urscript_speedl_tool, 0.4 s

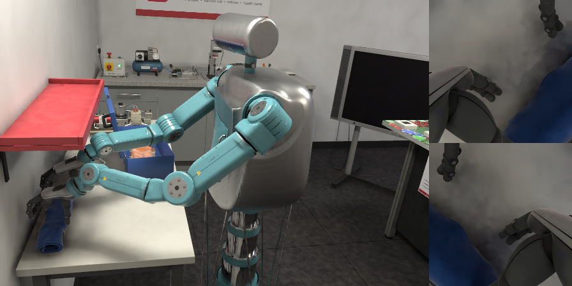R -505 682 1160, -25 97 -8, -92 -26 -31, 92, tips 15 -7 124, 21 100 125, 4 100 125. L -474 682 999, -26 97 -1, 96 26 5, 92, tips 15 7 125, 21 -101 126, 4 -100 126. Base. Camera 768, 2 37 93, 100 -6 0

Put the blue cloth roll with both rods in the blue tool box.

speedl(in_tool([-0.002, -0.015, 0.056, 0.03, 0.00, 0.00]), a=5) # right
rq_move(11) # right
set_thumb([0.000, 0.000, 0.000]) # right
set_index([0.000, 0.000, 0.000]) # right
set_middle([0.000, 0.000, 0.000]) # right
speedl(in_tool([0.000, 0.015, 0.056, -0.03, 0.02, 0.01]), a=5) # left
rq_move(11) # left
set_thumb([0.000, 0.000, 0.000]) # left
set_index([0.000, 0.000, 0.000]) # left
set_middle([0.000, 0.000, 0.000]) # left
set_base([0.000, 0.000, 0.000])
